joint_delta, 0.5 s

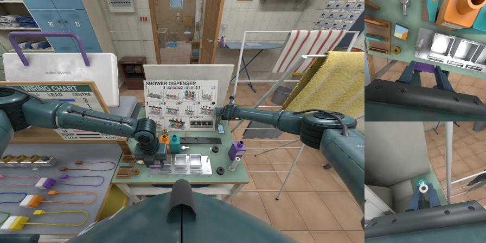R joints 76 29 -105 61 -147 37 -100, 715 -254 76, 76 -10 -64, -14 -99 0, 16. L joints 91 34 -115 117 80 -69 86, 358 113 86, -1 1 -100, 0 -100 -1, 49. Torso joints 456. Base. Head 0 44. Camera 112 0 569, 72 0 -69, 0 -100 0

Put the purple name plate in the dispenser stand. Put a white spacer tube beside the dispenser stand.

R505504500507504504497495 L476282545355546482567497 T495 B500500500
